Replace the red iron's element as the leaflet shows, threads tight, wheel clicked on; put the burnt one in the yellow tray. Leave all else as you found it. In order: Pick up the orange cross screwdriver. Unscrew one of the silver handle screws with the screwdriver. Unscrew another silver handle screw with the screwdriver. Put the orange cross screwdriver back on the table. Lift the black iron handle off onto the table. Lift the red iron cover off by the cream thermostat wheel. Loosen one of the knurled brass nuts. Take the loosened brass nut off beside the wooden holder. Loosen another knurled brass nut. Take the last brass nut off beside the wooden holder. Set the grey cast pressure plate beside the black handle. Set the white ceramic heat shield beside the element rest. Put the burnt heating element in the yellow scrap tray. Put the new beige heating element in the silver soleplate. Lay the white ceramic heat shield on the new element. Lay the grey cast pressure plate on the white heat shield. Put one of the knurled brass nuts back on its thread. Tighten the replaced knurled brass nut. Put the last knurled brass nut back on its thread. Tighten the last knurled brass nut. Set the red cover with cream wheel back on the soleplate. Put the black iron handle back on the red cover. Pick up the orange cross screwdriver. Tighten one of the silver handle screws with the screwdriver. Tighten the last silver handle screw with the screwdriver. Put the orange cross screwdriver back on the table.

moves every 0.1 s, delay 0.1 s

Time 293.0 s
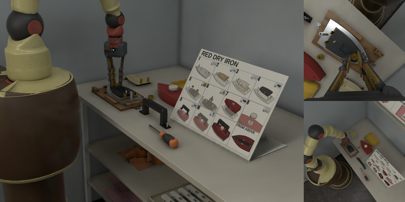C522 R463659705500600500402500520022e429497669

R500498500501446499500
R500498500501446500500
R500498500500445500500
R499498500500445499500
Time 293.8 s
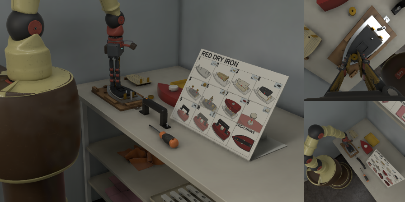C522 R463659705500600500489500401022e429497669

R499498499500453500500
R500498499500491500500
R500498498500532500500
R500499498500551500500
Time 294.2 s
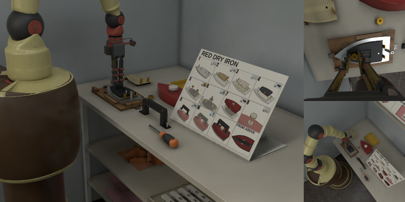C522 R463659706500600500541500409028e429497669

R500499499501555500500
R500499499501555500500
R500498498500555500500
R500498498500555500500
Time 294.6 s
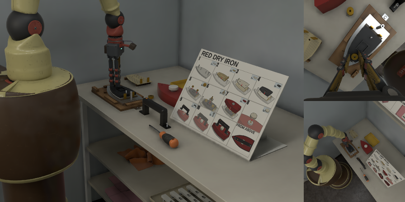C522 R463659706500600500463500407030e429497669

R500499499500554500500
R500499499501554501500
R500499499501555500500
R500498498500555500500
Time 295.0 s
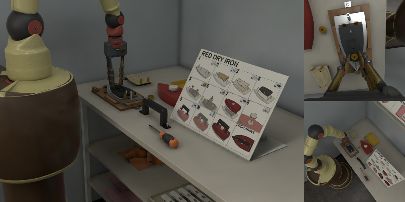C522 R463659706500600500407500464030e429497669

R499498499500554501500
R500498499501554500500
R500499499500555500500
R500499498500555501500
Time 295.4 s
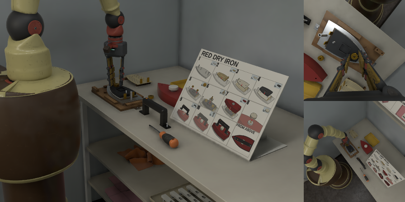C522 R463659706500600500410500544030e429497669

R500498499501555500500
R500498499501555500500
R499498499500554500500
R500499498500554501500
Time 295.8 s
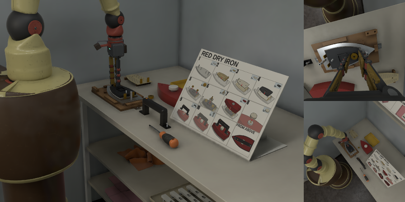C522 R463659706500600500472500596030e428497668

R500499499501555500500
R500499499501555500500
R499498499500554500500
R500498498500554500500
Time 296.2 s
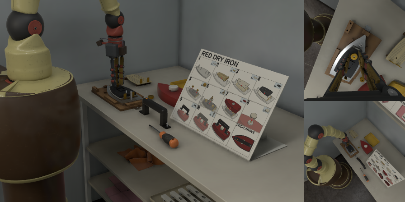C522 R463659706500600500552500586030e429497669

R500498499501555500500
R500499499501555500500
R500499499500555501485
R500499499500554501500
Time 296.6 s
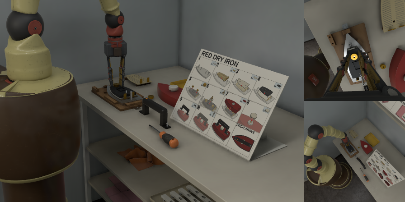C522 R463659706500600500598500520030e428497669

R500498499500551500500
R500498498500532499500
hold
R500498498501501500500
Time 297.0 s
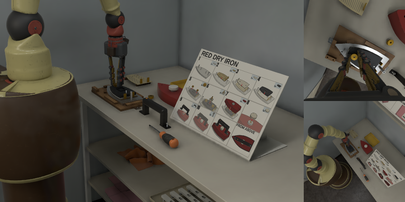C522 R463659706500600500588500453023e429497669

hold
R500498499500500500500
R500498499500500500490
hold
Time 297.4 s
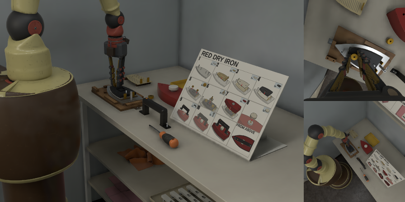C522 R463659706500600500588500452022e429497668

hold
hold
R500498498500500500500
R500498498500488500500
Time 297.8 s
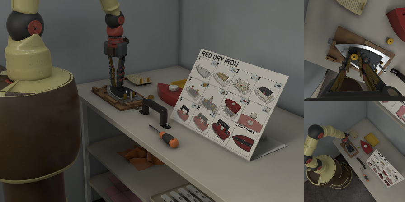C522 R463659706500600500588500452022e429497668

R500498498500466500500
R500498498500450500500
R500498498500445500500
R500498498500445499500
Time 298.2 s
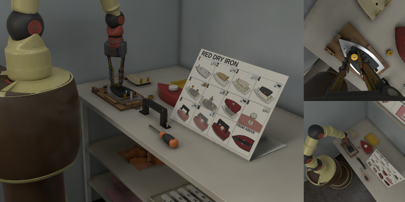C522 R463659706500600500600500494022e429497668

R500498498500445499500
R500498498499445499500
R501498498499445499500
R501498499500445500500
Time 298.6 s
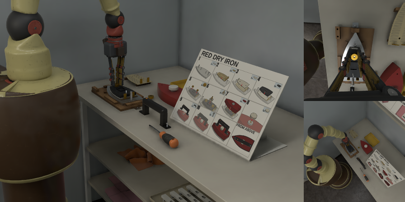C522 R463659706500600500572500570022e428497668

R501498499500445500500
R501498499500445499500
R501498499500445499500
R501498499500445499500
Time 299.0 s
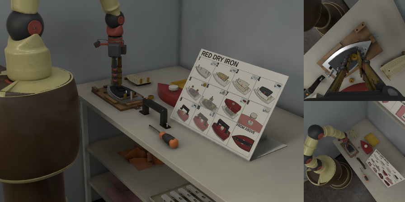C522 R462659705500600500497500600022e429497668

R501498500500446500500
R501498500500446500500
R501498500500445499500
R500498500500445499500
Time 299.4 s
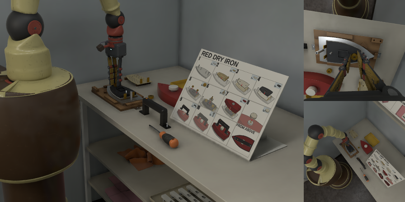C522 R463659705499600500425499566022e429497668

R500498500500445499500
R500498500500445499500
R500498500500445499500
R500498500500445500500
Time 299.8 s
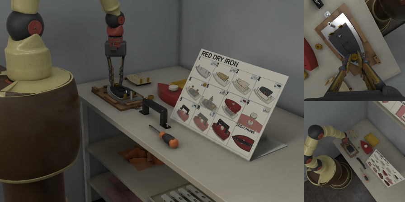C522 R463659705500600500401500489022e429497668

R500498500500446500500
R499498500500446500500
R499498500501445500500
R499498500501445500500
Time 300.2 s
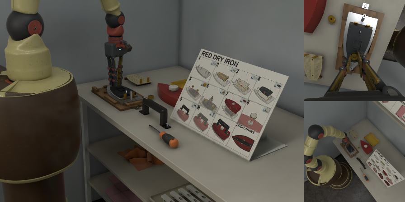C522 R463659705500600499441499419022e429497669

R499498499500445500500
R499498499500445499510
R499498499500446499508
R499498499500470500500
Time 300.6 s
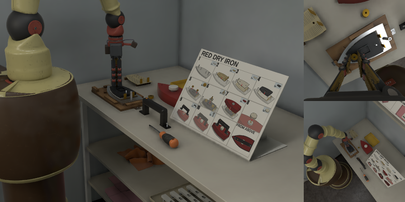C522 R463659706500600500520500402022e428497669

R499498499500514500500
R499498499501544500500
R499499498501554500500
R500499498500555501500
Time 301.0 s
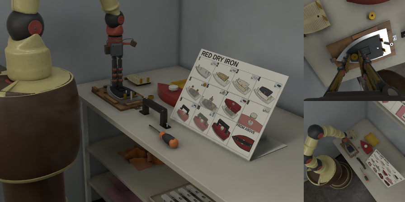C522 R463658706500600500515500401030e428497668

R501499499500555501500
R501499499500555500500
R500499498500555500500
R499498498501554500500
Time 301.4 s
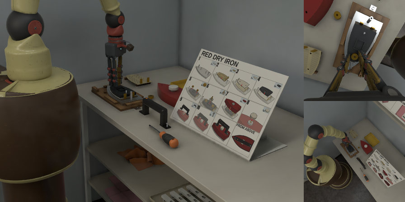C522 R463659706500600500437500423030e429497669

R500498499501554500500
R500498499500555500500
R500499499500555500500
R500499499501555500500
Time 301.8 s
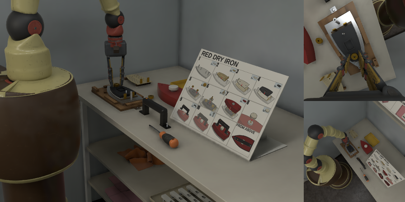C522 R463659705500600500400500494030e428497668

R500498499501554501500
R500498498500554501500
R500499498500555500500
R499499499500555500500
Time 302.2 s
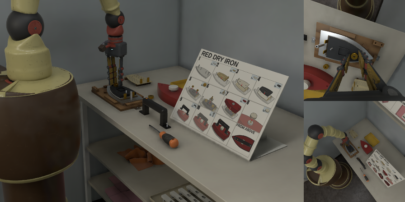C522 R463659705500600500428500569030e429497668

R499498499501555500500
R500498499501554500500
R500498498500554501500
R500499499500555501500
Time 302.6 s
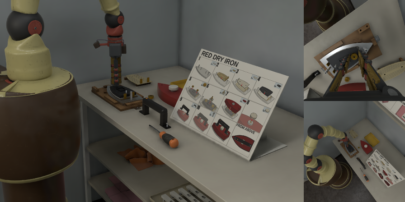C522 R463659706500600500502500600030e428497668

R500499499501555500500
R500499499501555500500
R500498498500554500500
R500498498500554500500
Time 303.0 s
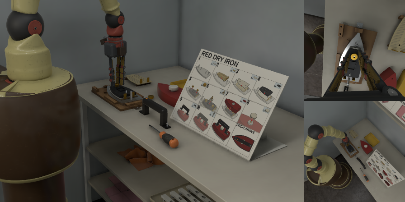C522 R463659706500600500576500565030e429497668

R500498499500555500500
R500499499500555500485
R500499499501554500500
R499498499501542500500
